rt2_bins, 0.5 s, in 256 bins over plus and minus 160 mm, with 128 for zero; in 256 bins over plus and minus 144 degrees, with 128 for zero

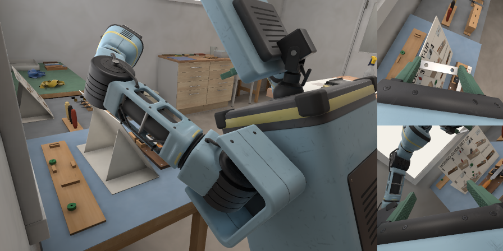R 368 -72 418, 40 84 -37, 78 -52 -34, 110. L 727 197 344, 63 8 -77, 11 -99 0, 79. Base. Camera -167 576 567, 68 -62 -39, -65 -76 7

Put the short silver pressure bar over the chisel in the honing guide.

0 128 128 128 128 128 128 0 132 59 77 128 128 128 95 128 128 128
